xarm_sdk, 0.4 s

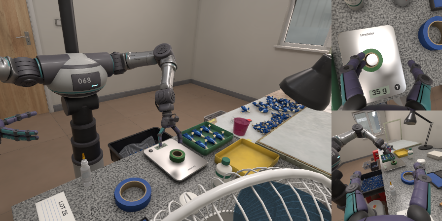R 347 -225 1001, 16 98 -7, 97 -17 -14, 83, tips 0 -50 96, 8 49 97, -8 49 97. L 438 168 842, 46 -19 -87, -28 -96 6, 71, tips 0 42 96, 8 -41 97, -8 -40 97. Camera 879 -267 1244, -68 62 -40, 66 75 5
right.set_servo_cartesian([346.6, -224.9, 1001.5, -115.8, -80.8, 16.1])
right.set_gripper_position(850)
right.move_thumb(0.0, -49.8, 96.1)
right.move_index(7.6, 49.0, 96.9)
right.move_middle(-7.6, 49.0, 96.9)
left.set_servo_cartesian([438.4, 167.5, 842.3, 176.1, -29.6, -14.4])
left.set_gripper_position(723)
left.move_thumb(0.0, 41.7, 96.0)
left.move_index(7.6, -40.5, 96.8)
left.move_middle(-7.6, -40.3, 96.8)

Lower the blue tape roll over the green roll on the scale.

right.set_servo_cartesian([346.8, -224.9, 1001.3, -115.8, -80.8, 16.1])
left.set_servo_cartesian([453.5, 74.4, 854.8, 170.6, -30.5, 0.6])
left.set_gripper_position(730)
left.move_thumb(0.0, 42.0, 96.1)
left.move_index(7.6, -40.5, 96.7)
left.move_middle(-7.6, -40.3, 96.7)
